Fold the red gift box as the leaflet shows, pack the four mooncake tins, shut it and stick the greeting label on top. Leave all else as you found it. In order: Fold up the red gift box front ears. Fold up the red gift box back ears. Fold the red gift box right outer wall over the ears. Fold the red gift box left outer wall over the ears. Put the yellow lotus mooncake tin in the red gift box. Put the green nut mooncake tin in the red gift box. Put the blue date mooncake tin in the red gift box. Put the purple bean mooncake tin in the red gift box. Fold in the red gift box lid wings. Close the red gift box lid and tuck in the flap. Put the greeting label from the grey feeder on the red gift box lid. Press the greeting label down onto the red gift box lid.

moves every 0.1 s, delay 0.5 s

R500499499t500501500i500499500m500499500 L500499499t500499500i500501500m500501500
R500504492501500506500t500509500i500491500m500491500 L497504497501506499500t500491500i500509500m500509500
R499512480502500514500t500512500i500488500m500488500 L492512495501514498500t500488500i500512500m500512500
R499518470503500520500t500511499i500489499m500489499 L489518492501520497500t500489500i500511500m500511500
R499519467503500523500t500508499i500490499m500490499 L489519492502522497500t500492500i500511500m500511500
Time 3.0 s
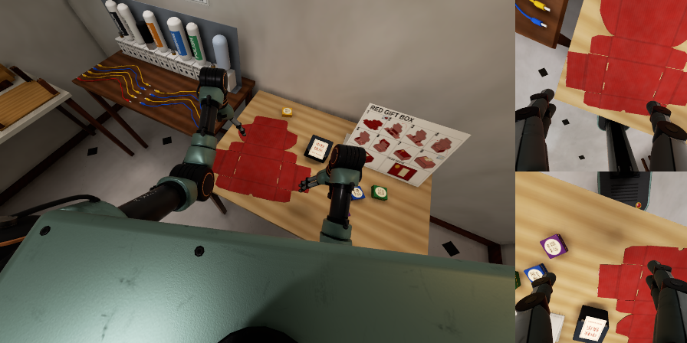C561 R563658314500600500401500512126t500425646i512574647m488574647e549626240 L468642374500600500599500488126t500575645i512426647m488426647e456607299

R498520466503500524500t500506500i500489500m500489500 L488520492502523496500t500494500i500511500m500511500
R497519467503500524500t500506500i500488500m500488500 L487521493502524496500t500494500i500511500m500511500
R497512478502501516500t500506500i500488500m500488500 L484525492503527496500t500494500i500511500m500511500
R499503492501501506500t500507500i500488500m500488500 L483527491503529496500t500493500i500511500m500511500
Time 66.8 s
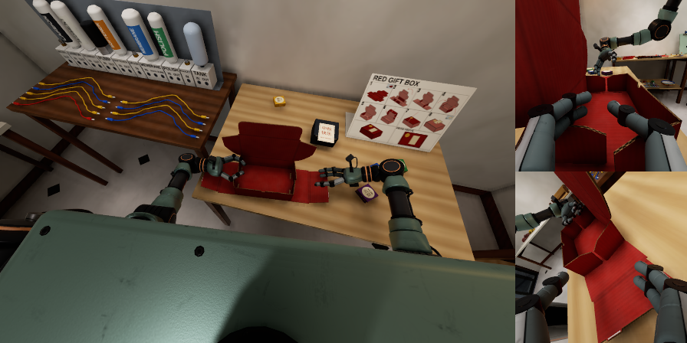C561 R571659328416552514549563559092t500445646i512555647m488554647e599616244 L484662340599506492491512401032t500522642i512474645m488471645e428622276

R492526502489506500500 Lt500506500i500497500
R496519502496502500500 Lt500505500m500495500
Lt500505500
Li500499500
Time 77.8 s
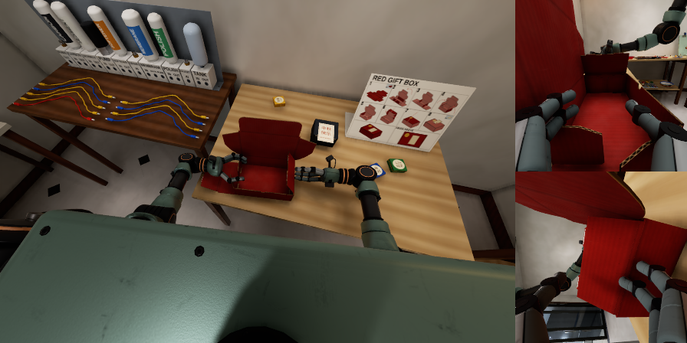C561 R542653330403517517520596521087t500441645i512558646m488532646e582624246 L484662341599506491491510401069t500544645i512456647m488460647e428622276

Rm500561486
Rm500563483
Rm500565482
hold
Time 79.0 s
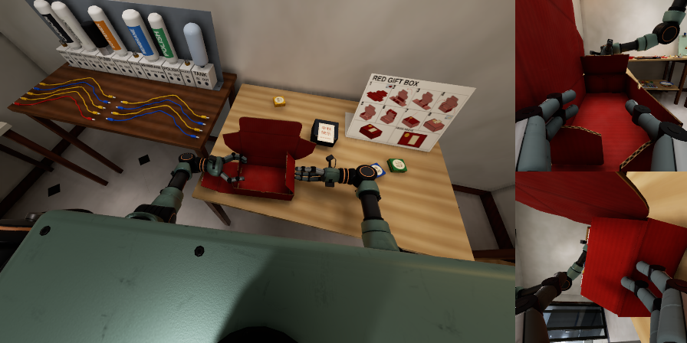C561 R542652330403516516520596521089t500441645i512558646m488537646e582624246 L484662341599506491491510401069t500544646i512456647m488459647e428622277

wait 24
R497513499498496500500
R498513499498492500500
R498505503500490501500m500520493
R501500503500489500500m500476509
R502500502500488500500m500470511
R502500501500489500500m500476508
R500500501500493500500
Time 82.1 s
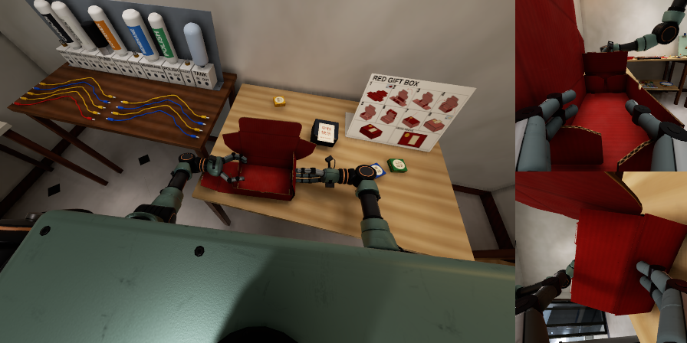C561 R542654329402517512520596520111t500441645i512558646m488581640e582623247 L484662341599506491491510401069t500544646i512456647m488459647e428621277

R499501501i500498501m500494501
hold
hold
R496505501500506497500t500502500i500495500m500495500
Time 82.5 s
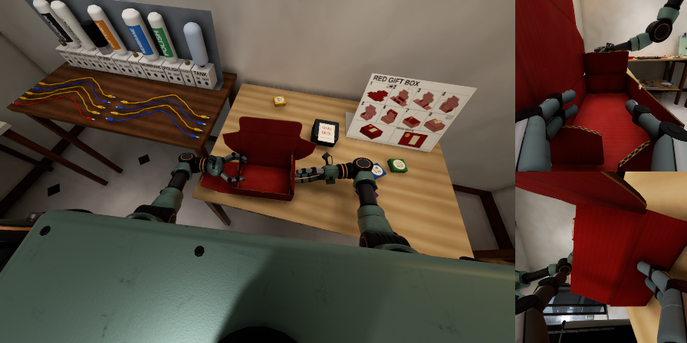C561 R543655329402517495515596524103t500441645i512559646m488564645e581620259 L484662340599506491491510401069t500544646i512456647m488459647e428622276

R493509502500512494500t500510500i500488500m500487500
R492510501500515493500t500510500i500488500m500487500
R491510501500515493500t500509500i500487500m500487500
R490509502499513492500t500506500i500487500m500489500
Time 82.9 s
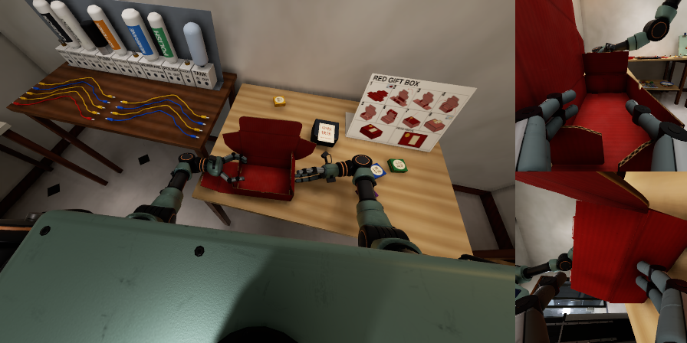C561 R543655329402517493515596524100t500441645i512559647m488558646e581620261 L484662340599506491491510401069t500544645i512456647m488459647e428622276

R490507502499511490500t500505500i500494501m500495500
R489504503498508488500t500507500i500494501m500496500
R488503503498505486500t500509500
R488503504498504485500t500505500i500493500m500493500
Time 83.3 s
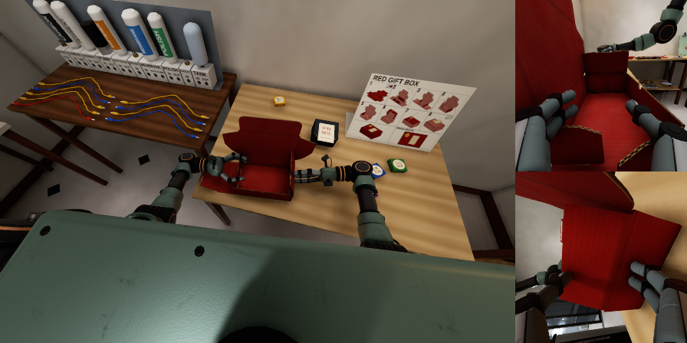C561 R541659330405528512529593520078t500451645i512546646m488544646e580624248 L484662341599506491491510401069t500544645i512456647m488459647e428622276

R488505504497504484500t500518497i500482498m500483498
R488506505497504484500t500526495i500476496m500476496
R489506505498503485500t500518496i500482497m500482497
R491505504498503487500t500504499i500491498m500491499
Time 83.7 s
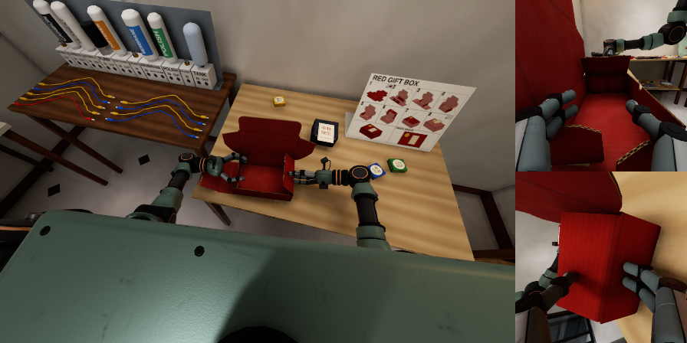C561 R538661330414545523549586514065t500457646i512539646m488538646e577626240 L484662341599506491491510401069t500544646i512456647m488458647e428622276

R493506504498503489500t500495501i500498500m500498500
R494508504498502490500t500490502i500503501m500503501
R495510505499502491500t500488503i500506502m500506502
R496510504499502492500t500491502
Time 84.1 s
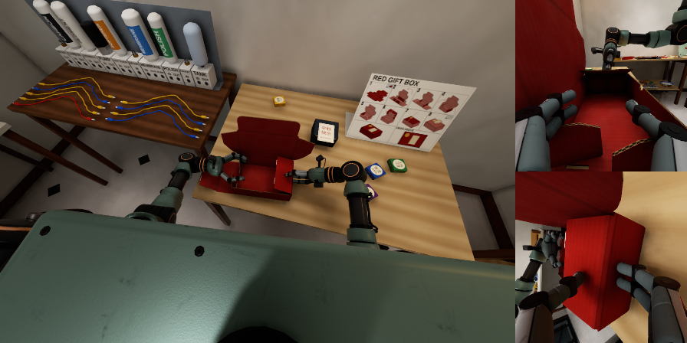C561 R536663331429566525569572507035t500474643i512527645m488526645e568627238 L484662341599506491491510401070t500544646i512456647m488457647e428621276

R498508503499502493500t500495501i500504501m500504501
R499506502t500497500i500503500m500503500
Rt500497500
Rt500502500i500505500m500506500
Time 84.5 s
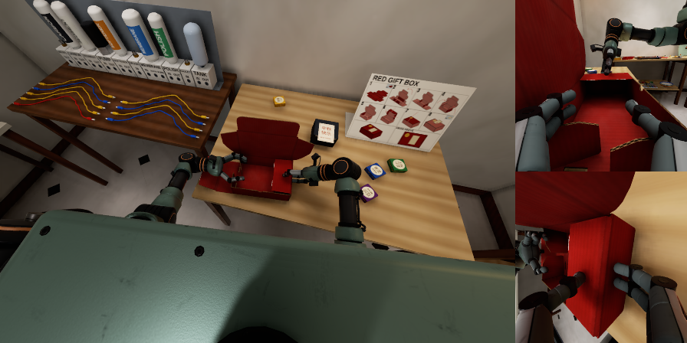C561 R535665332441576526579561503045t500465644i512528646m488528645e560627239 L484662341599506491491510401070t500544646i512456647m488456647e428621276

Rt500504500
hold
Rt500504500i500502500
R500504501499500498500t500501500i500495500m500495500
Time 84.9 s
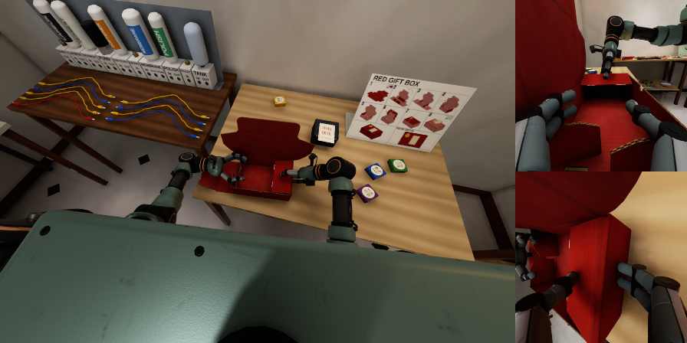C561 R535667333446579527583556501056t500459645i512532646m488532646e557627239 L484662341599506491491509401070t500544646i512456647m488457647e429622276

R499508501498501496500t500499500i500495500m500495500
R497511501498502494500i500495500
R496512500498502493500i500495500m500496500
R496512500497502493500i500495500m500496500
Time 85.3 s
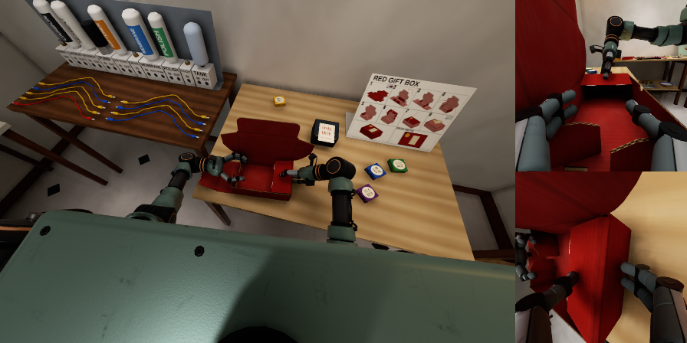C561 R535667333446579527583556501059t500460645i512536646m488537646e557627239 L484662341599506491491509401070t500544646i512456647m488457647e429622276

R498510501496501495500i500501500m500496500
R499510502495501496500t500507500i500496500
R500510502494501496500
R501508502493500497500t500507500i500495499
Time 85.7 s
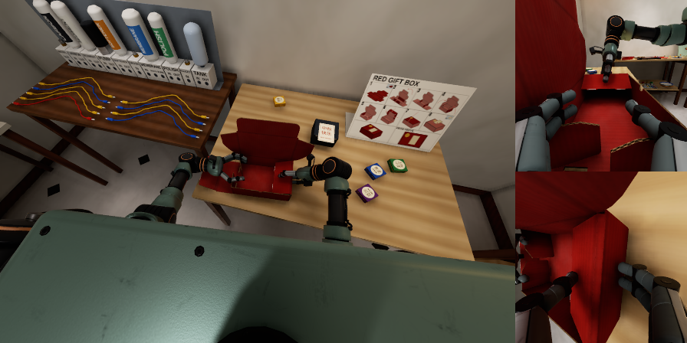C561 R534671333452584526586550498056t500458645i512531647m488532646e552627239 L484662341599506491491509401070t500544646i512456647m488457647e429622276

R501507502494500498500t500505499i500495499m500496499
R501506502496500498500t500506499i500494499m500494499
R501505502499501498500t500506499i500494499
R502503501501501499500t500507500i500494500m500495500
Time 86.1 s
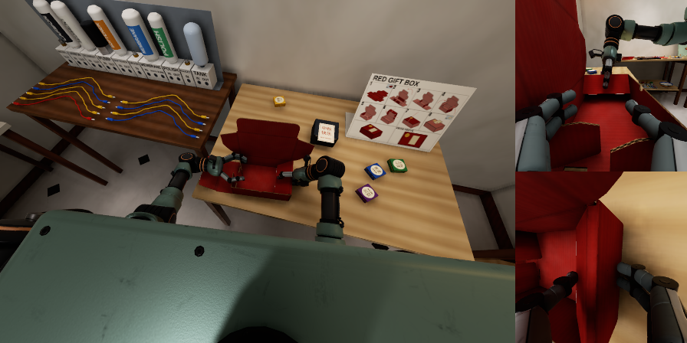C561 R534674333458588522589544494050t500462645i512529647m488529646e549626242 L484662341599506491491509401070t500544646i512456647m488457647e429622276

R502502500502500499500t500507499i500494499m500495499
R501502501503499500500t500508499i500493499m500494499
R501502501503499501500t500509498i500492499m500493499
R502501500503500502500t500509498i500492499m500493499
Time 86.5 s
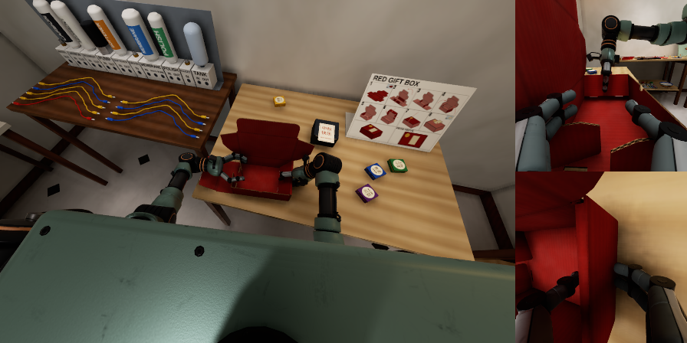C561 R535676333460590517591541491042t500466645i512525646m488526646e549626245 L484662341599506491491509401070t500544646i512456647m488458647e429622276

R502500500503500503500t500509498i500491498m500493499
R501500500503499503500t500509498i500490498m500492499
R501500501503499503500t500510498i500490498m500491499
R501500500503500502500t500511497i500489497m500491498
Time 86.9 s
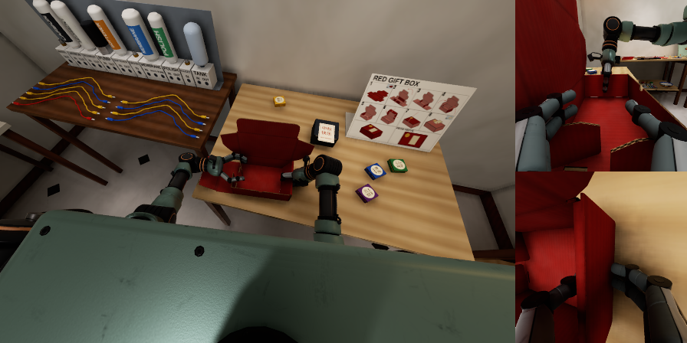C561 R536677333461590520591541493033t500471644i512521645m488521645e549626243 L484662341599506491491509401069t500544646i512456647m488458647e429622276

Rt500513496i500488496m500490497
Rt500515495i500488496m500490497
Rt500516495i500487496m500489497
Rm500488496
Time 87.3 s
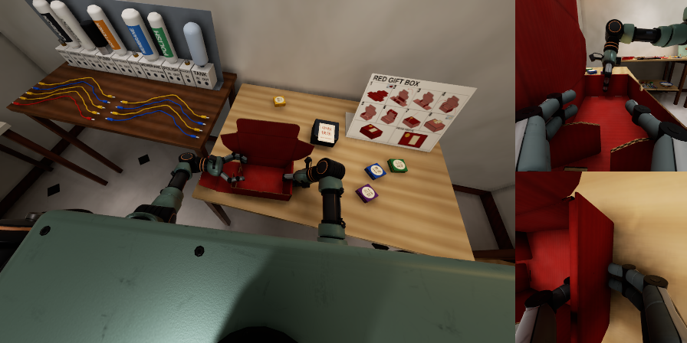C561 R537677332457587524589545495024t500475644i512517646m488517645e552627240 L484662341599506491491509401069t500544646i512456647m488458647e429622276

Rt500517494i500486495
hold
Rt500519493i500485494m500487495
R499500500
Rt500521492i500484494m500486495
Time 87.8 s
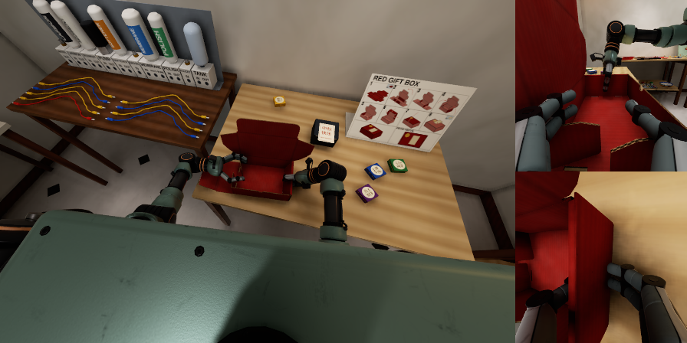C561 R537677332457587525589545496023t500475645i512516646m488516645e552627239 L484662341599506491491509401069t500544646i512456647m488458647e429622276

Ri500483493m500485494
Rt500522491m500484494
hold
R499500501498500500500t500523490i500481492m500483493
R498500501496500498500
R498501501495500497500t500525490i500480492m500482493
R497501501495500497500t500525489i500479491m500481492
R498501501498500499500
R499502501501500501500t500526489i500478491m500479491
R500501500503500503500
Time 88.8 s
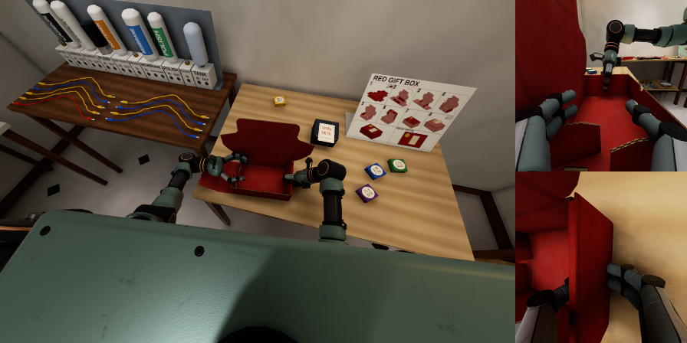C561 R537677332459588523590543494022t500476644i512516646m488516645e551627241 L484662341599506491491509401069t500544646i512456647m488458647e429622276

R500501500503500503500t500527488i500477490m500478490
R500501500503499503500
R500500500503499503500t500529487i500476489m500477490
R500500500502499503500
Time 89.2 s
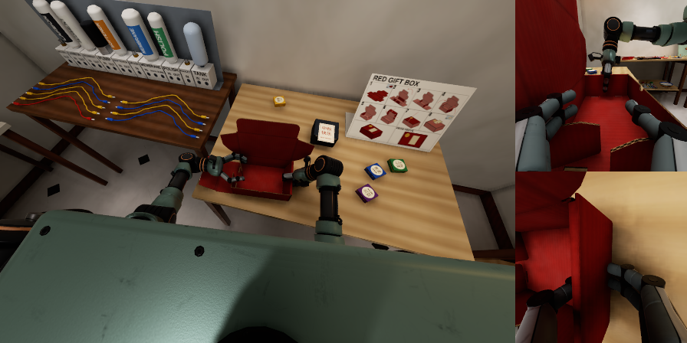C561 R537677333461590520591541493022t500477644i512516646m488516646e549626243 L484662341599506491491509401069t500544646i512456647m488458647e429622276

hold
hold
hold
R497499500500500500500t500523490i500480491m500481492
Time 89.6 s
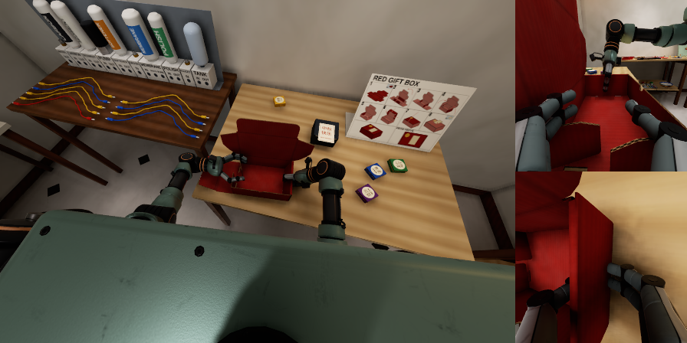C561 R537677332458587525590544495022t500477644i512516646m488515645e551627240 L484662341599506491491509401069t500544646i512456647m488458647e429622276

R495497501500500499500t500509497i500492497m500492497
R494497501499500499500t500499500i500501500m500501500
R494498502498500499500t500498500
R495499502496500499500
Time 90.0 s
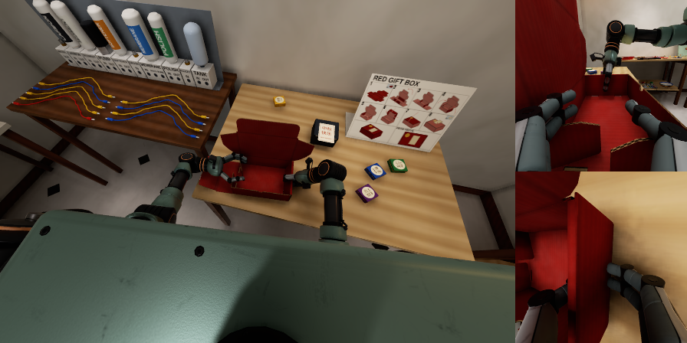C561 R537677332457587525589545496020t500478644i512515646m488515645e552627239 L484662340599506491491509401069t500544646i512456647m488458647e429622276

R497500503495500500500
R497502503495500501500
R498502503495500501500t500502500i500496499m500497499
R498502502496500500500t500506499i500493498m500494498
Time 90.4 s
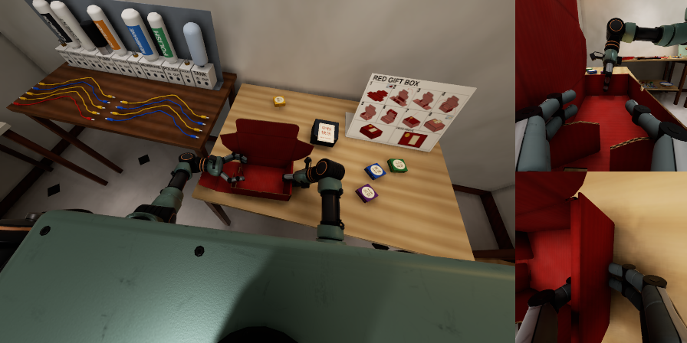C561 R536676332460588523590543494026t500476644i512520647m488520646e549627240 L484662341599506491491509401069t500544646i512456647m488458647e428622276

Rt500511497i500490497m500490497
R497501502t500511497
Rt500506498i500493498
Rt500506498i500491498
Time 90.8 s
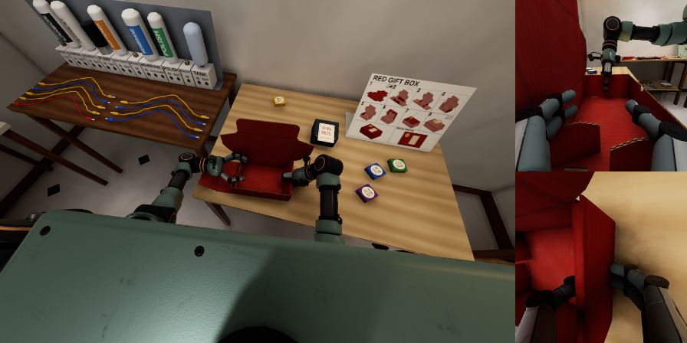C561 R536676333460590518590542492029t500475645i512520647m488521647e549626243 L484662341599506491491509401069t500544646i512456647m488458647e428622276

R498501502t500516494i500484495m500483494
R498502501501500500500t500526487i500475490m500475489
R499502501502500500500t500527487
R499502501502500500500t500528486i500475490m500475489
R499502501
R500502501501500500500m500476490
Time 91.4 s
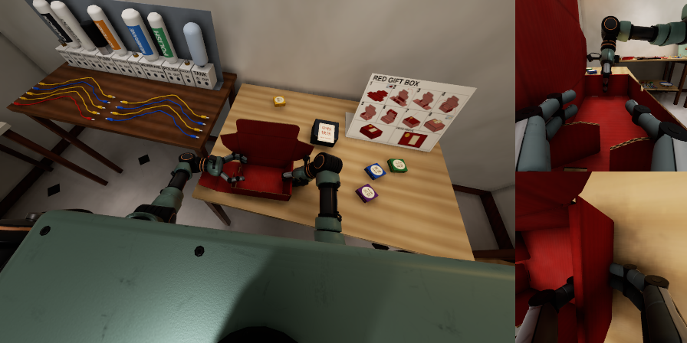C561 R536677333461591516591541491023t500479644i512519646m488519646e549626245 L484662341599506491491509401069t500544646i512456647m488458647e428622276

R500502501502500501500
R500502500503499502500
R501502500504499503500
R501501500504499503500
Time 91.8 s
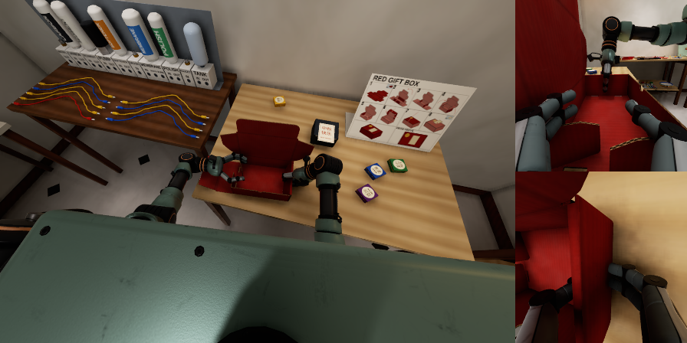C561 R536677333461590518591541491020t500480644i512517645m488517645e549626244 L484662341599506491491509401069t500544646i512456647m488458647e429622276

R501501500504499503500
R501501500504499503500
hold
hold
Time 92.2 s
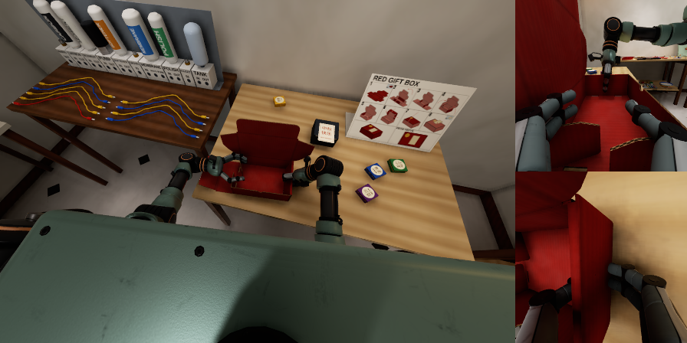C561 R537677332460589521590542493019t500480644i512516646m488516645e550627242 L484662341599506491491509401069t500544646i512456647m488458647e429622276

R499500501
hold
Rt500522490i500483493m500484493
R497499501501500500500t500508497i500494498m500494498
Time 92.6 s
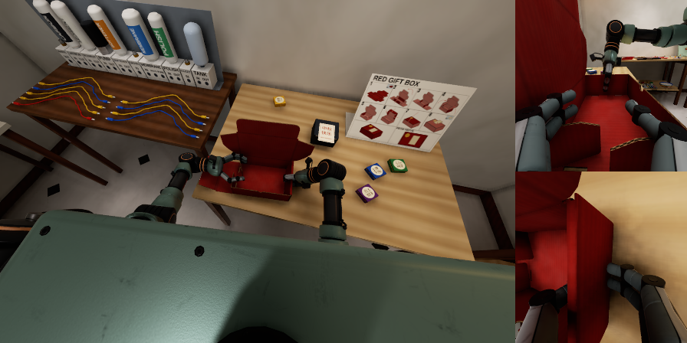C561 R537677332457587525589545496018t500480644i512515646m488515645e552627239 L484662341599506491491509401069t500544646i512456647m488458647e429622276

R495497501500500499500t500499500i500501500m500501500
R495497501499500498500t500498500i500501500m500501500
R495498502499500498500
R495499502498500499500
R497501502497500499500i500496499m500496499
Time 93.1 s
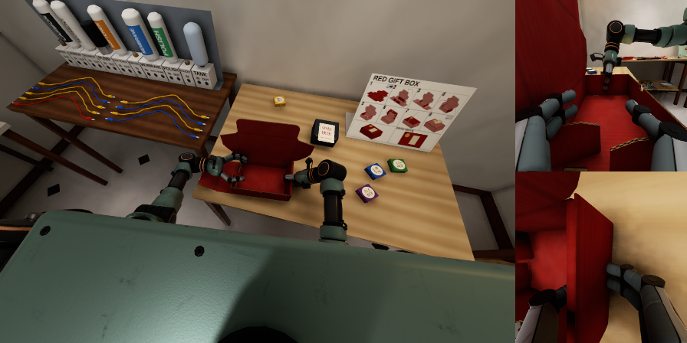C561 R537677332457587525589545496018t500480644i512515646m488515645e552627239 L484662341599506491491509401069t500544646i512456647m488458647e429622276

R497502503496500499500t500502500i500494499m500495499
R497502503496500499500t500500501i500497499m500498500
Rt500504499i500494498m500496499
Rt500508498i500492498m500493498
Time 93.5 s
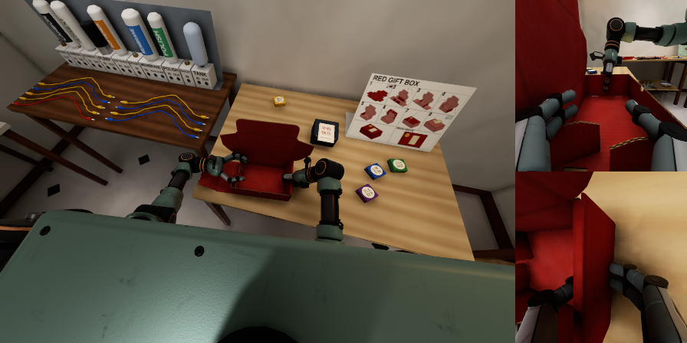C561 R536676332460589524590542495026t500477644i512520647m488520646e549627240 L484662341599506491491509401069t500544646i512456647m488458647e428622276

Rt500507498i500493498m500494498
Rt500503499i500494499m500495499
Rt500499500i500496499m500497499
Rt500501500i500495499m500496499
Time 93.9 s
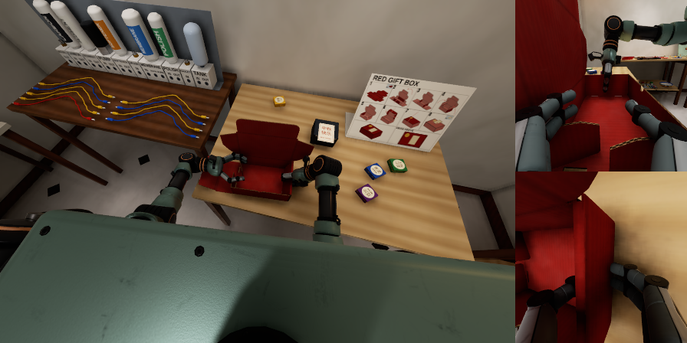C561 R536677333462590519591540492026t500477644i512520647m488520646e548626243 L484662341599506491491509401069t500544646i512456647m488458647e428622276

R498501502t500512496i500487496m500488496
R498502501t500523489i500479492m500479492
R499502501t500526486i500475490m500476490
Rt500527486i500475490m500476490
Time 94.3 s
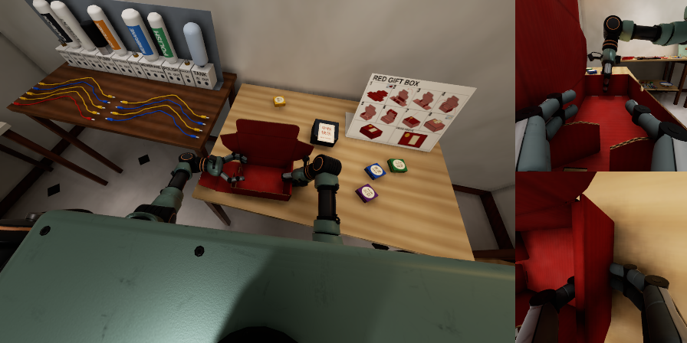C561 R536677333462591519591540492022t500480644i512519646m488519646e547626243 L484662341599506491491509401069t500544646i512456647m488458647e428622276

R499502501
R500502501
R500501501501500502500
R500501501502500503500
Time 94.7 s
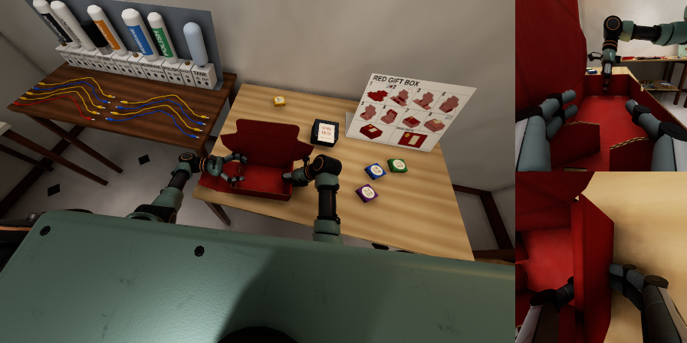C561 R536677333462591519591540492019t500482643i512518645m488517645e548626243 L484662341599506491491509401069t500544646i512456647m488458647e428622276

R500501500503500503500
R500501500504499503500
R501500500504499504500
R501500500504499504500
